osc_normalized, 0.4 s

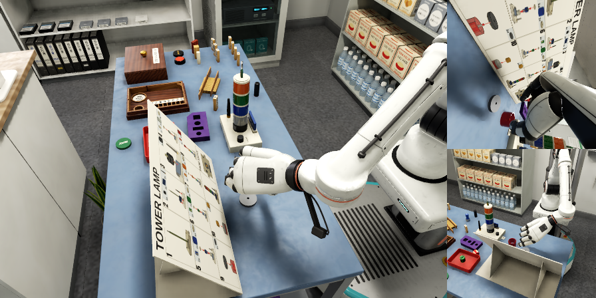R 626 -18 88, -12 -69 -71, 97 -23 6, 37, tips 21 26 176, 22 107 178, 9 62 105, -14 58 93, -31 56 84. Base. Camera 806 457 710, -16 -68 -71, -97 25 -2

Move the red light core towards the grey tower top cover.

[-0.008, -0.065, 0.084, 0.162, -0.067, -0.140, 0.59, 0.000, 0.057, 0.000, 0.000, -0.053, 0.000, 0.000, 0.000, 0.000, 0.000, 0.000, 0.000, 0.000, 0.000, 0.000, 0.000, 0.000, 0.000]
